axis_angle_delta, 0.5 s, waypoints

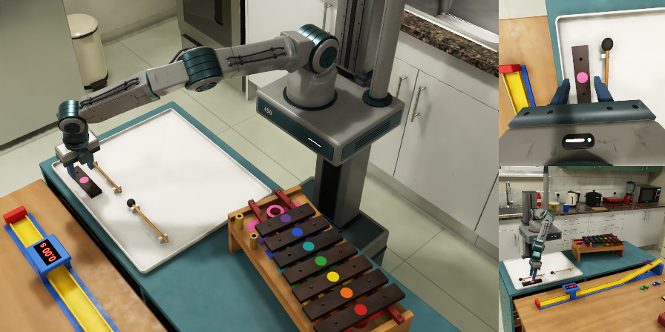R 715 -268 62, 0 -21 -98, -100 0 1, 46. Base. Camera 1129 944 1181, -48 -55 -68, -75 66 0

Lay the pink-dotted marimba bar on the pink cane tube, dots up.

position: 0.0 -0.2 -3.4; rotation: 0.81 0.07 -0.59 0.9
base: 0.0 0.0 0.0
